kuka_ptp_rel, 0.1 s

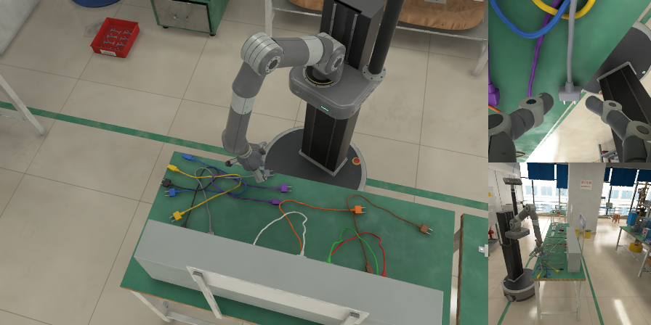R joints 7 47 -4 120 -142 -39 -74, 415 -16 829, -26 26 -93, -68 -73 -1, 42, tips 0 -34 175, 30 115 165, 0 32 178, -30 117 164. Torso joints 843. Base. Camera 1091 554 2471, -35 -35 -87, -64 77 -5

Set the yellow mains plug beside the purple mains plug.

PTP_REL {A1 1.74, A2 -3.64, A3 -0.26, A4 2.92, A5 2.65, A6 -0.36, A7 1.72}
GRIP(44.1)
SET_index({index_x 0.0, index_y 1.3, index_z -0.8})
